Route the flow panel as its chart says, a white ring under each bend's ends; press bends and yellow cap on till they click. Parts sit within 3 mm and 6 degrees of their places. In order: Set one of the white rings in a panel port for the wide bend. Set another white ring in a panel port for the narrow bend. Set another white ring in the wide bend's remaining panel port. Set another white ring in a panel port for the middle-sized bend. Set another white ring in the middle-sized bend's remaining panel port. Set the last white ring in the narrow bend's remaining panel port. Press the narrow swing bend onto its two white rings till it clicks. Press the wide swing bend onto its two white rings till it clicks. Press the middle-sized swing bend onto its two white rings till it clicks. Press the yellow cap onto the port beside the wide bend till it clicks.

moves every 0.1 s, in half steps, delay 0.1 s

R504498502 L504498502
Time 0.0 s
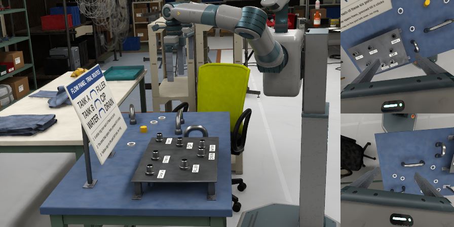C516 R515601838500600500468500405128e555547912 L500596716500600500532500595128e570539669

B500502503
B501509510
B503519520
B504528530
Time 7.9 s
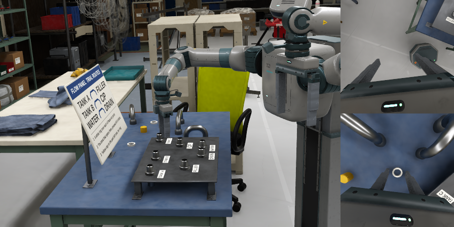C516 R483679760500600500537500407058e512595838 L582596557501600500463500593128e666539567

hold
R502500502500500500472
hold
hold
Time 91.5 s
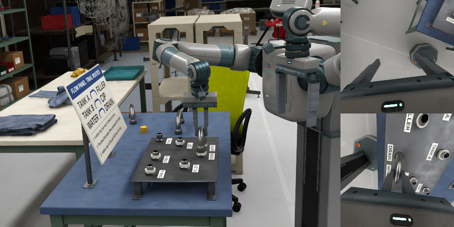C516 R522648681501599516401499511025e489572749 L582596557501600500463500593128e666539567

hold
hold
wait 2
R502496504500500500527
hold
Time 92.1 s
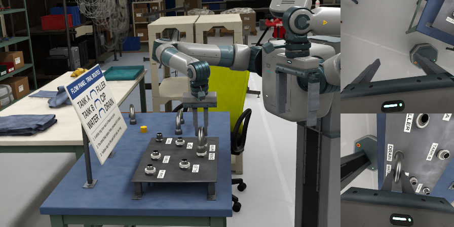C516 R522648681502599516401500511025e489572749 L582596557501600500463500593128e666539567

hold
R502500504
hold
hold
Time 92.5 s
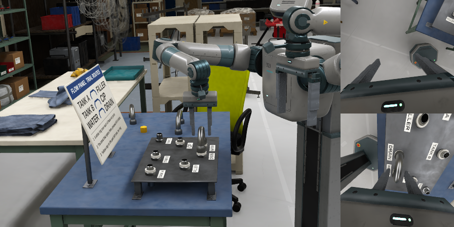C516 R522647682501599517401500511052e489572749 L582596557501600500463500593128e666539567

hold
hold
R502484502
R502468502
R500448504
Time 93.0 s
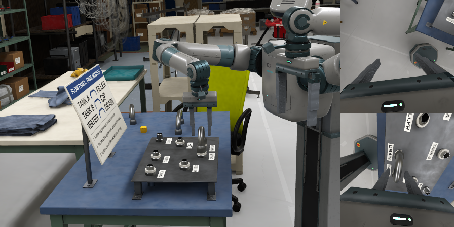C516 R522646682502599517401500511052e489571749 L582596557501600500463500593128e666539567

R500438512
R496444538
R491460570498500500500e497474570
R484482603496498500500e492492610
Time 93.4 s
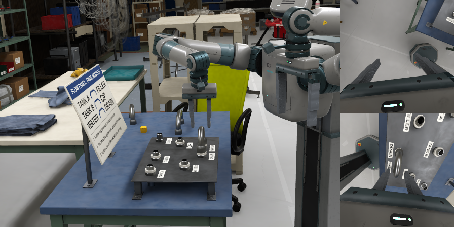C516 R521637685501599516401500511052e489565755 L582596557501600500463500593128e666539567

R479496625494498500500e495502634
R479506635
R478510639496500500500
R480514637496500500500
